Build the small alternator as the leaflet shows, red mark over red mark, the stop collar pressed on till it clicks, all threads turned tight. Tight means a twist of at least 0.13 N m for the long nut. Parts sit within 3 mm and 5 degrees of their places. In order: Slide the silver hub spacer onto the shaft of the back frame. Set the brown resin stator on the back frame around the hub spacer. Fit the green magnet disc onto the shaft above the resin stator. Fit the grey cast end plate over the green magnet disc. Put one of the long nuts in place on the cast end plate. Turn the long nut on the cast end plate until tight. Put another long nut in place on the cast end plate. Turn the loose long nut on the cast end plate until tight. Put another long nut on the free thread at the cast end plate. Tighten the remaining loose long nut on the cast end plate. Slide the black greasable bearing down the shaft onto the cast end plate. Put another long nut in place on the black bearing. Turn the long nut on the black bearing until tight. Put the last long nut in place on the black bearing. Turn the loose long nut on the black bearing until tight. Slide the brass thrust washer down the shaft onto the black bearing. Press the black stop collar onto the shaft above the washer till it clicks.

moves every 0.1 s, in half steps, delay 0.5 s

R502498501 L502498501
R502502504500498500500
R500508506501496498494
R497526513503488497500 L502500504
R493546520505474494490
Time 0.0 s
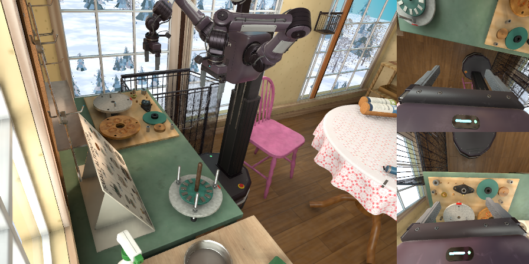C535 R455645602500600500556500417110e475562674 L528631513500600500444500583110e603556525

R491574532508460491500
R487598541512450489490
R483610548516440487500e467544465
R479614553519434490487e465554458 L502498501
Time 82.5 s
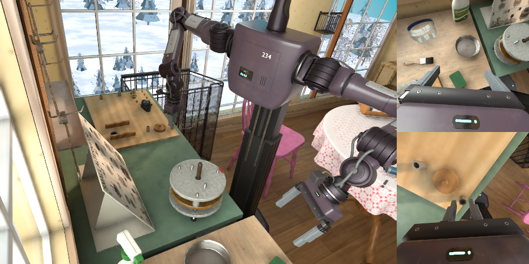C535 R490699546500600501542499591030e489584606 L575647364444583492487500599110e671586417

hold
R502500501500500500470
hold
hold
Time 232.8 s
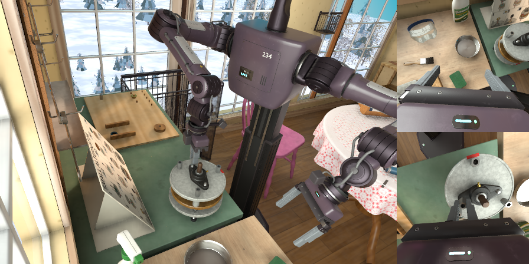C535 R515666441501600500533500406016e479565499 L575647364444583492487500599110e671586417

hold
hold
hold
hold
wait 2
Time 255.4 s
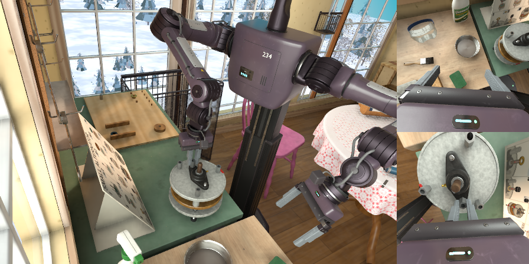C535 R514669441500600501403500477016e481565498 L575647364444583492487500599110e671586417

R496500502500614500500e503502497
R497500503500616500500e504502495
R497500503502616501500e504500495
R497500503502614501500e500508497
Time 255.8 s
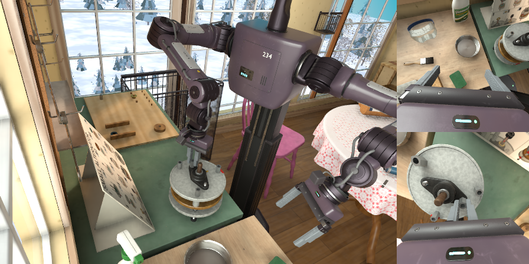C535 R514669441500600501419500559016e478572499 L575647364444583492487500599110e671586417

R497500503500614500500e504502495
R497500503500614500500e503500497
R497500503502614501500e505500494
R497500503500616500500e504502495
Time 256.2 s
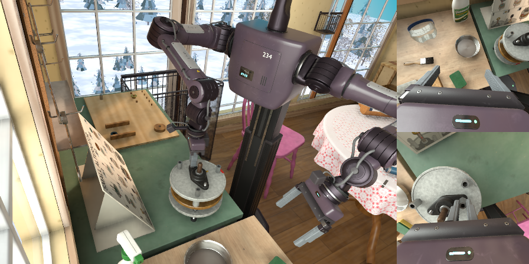C535 R514669441501600500494500600016e478572500 L575647364444583492487500599110e671586417

R499500504500616500500e504500495
R499500504500606500510
R499500504500566500500
hold
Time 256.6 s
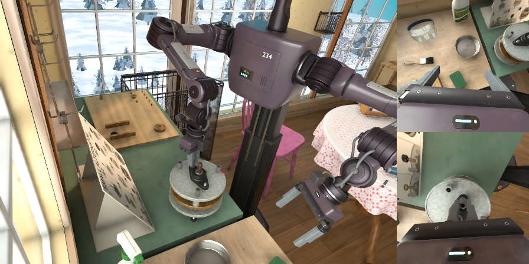C535 R514669441501600500572500569016e477572500 L575647364444583492487500599110e671586417

hold
hold
R500498503500500500500
hold
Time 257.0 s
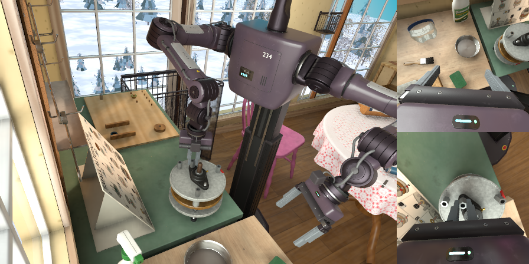C535 R514670441500600499600500491016e477573500 L575647363444583492487500599110e671586417

hold
hold
R500498503500450500500
R500498503500402500500e512472492
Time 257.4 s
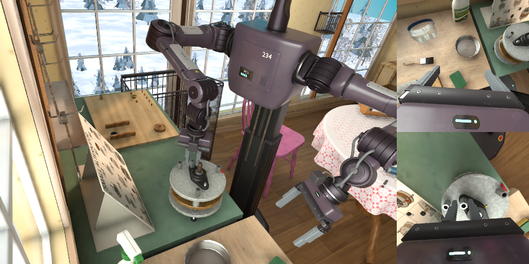C535 R514670442500600500598500481026e477574500 L575647364444583492487500599110e671586417

R500498503500388500500
R500498503500386500500
R502498504500384500500e516470490
R500498503500384500500
R500498503500386500500e523466488
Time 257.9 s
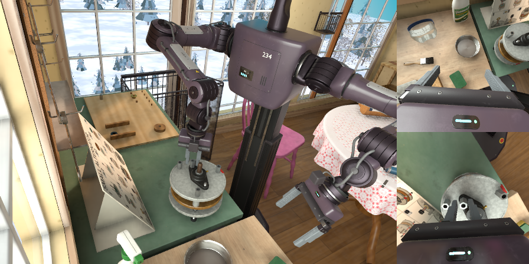C535 R514670441500600500600500496026e477573500 L575647364444583492487500599110e671586417

R500498503500386500500
R500498503500386500500
R500498503500386500500e525468489
R499498504500386500500
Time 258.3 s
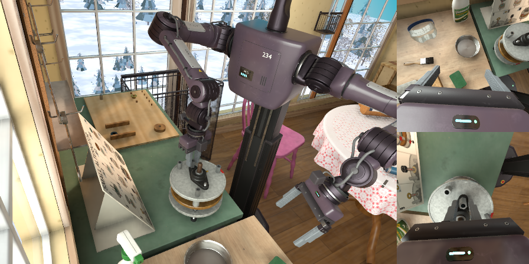C535 R514670441500600500568500574026e480566499 L575647364444583492487500599110e671586417

R500498503498386499500
R500500503498386499500e518484494
R500498503500386500500e508496496
R499498504500386500500e504502495
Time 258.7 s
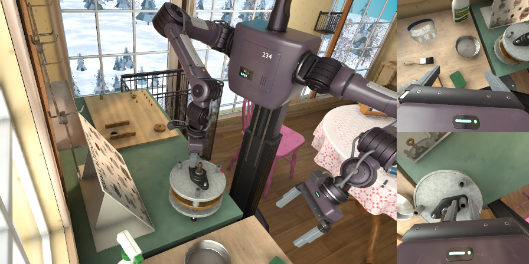C535 R514669441500600501487499599026e484559497 L575647364444583492487500599110e671586417

R499500504500386500500e503500497
R500500503500384500500e500504497
R500498503500384500500e501502498
R499498502498386499500e501500498
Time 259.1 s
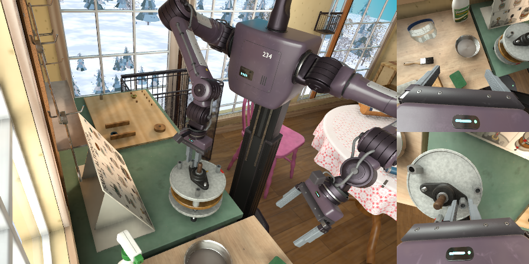C535 R514669441500600500416500554026e489553496 L575647364444583492487500599110e671586417

R500498503500386500500e500502497
R500498503500386500500e501504496
R500500503500386500500e505500497
R499500504500386500500e503502497
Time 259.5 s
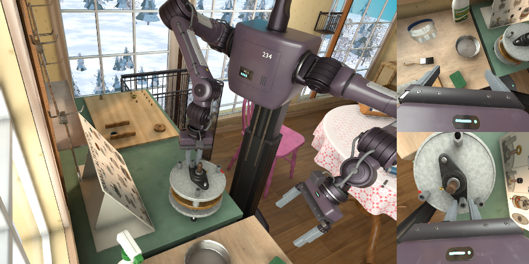C535 R514670441500600500405500470026e489553495 L575647364444583492487500599110e671586417

R502498504500392500474
R503498503500432500500
hold
hold
